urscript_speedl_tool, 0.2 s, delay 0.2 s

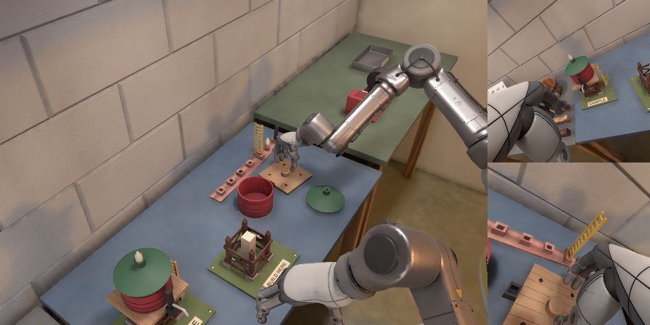R 136 907 1076, 0 100 0, -57 0 82, 48, tips 13 18 134, 25 82 135, 6 83 136, -11 83 131. L 93 638 370, 0 100 0, 97 0 -24, 104, tips 9 10 133, 25 -112 135, 6 -113 135, -11 -113 131. Base. Camera 969, 0 64 77, 100 1 0

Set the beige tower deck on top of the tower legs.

speedl(in_tool([0.002, -0.004, 0.059, 0.00, 0.00, 0.00]), a=5) # right
rq_move(152) # right
set_thumb([0.004, 0.022, -0.001]) # right
set_index([0.000, -0.021, 0.004]) # right
set_middle([0.001, -0.024, 0.003]) # right
set_ring([0.000, -0.023, 0.001]) # right
speedl(in_tool([0.000, 0.000, 0.000, 0.00, 0.00, 0.00]), a=5) # left
rq_move(0) # left
set_thumb([0.000, 0.000, 0.000]) # left
set_index([0.000, 0.000, 0.000]) # left
set_middle([0.000, 0.000, 0.000]) # left
set_ring([0.000, 0.000, 0.000]) # left
set_base([0.000, 0.000, 0.00])
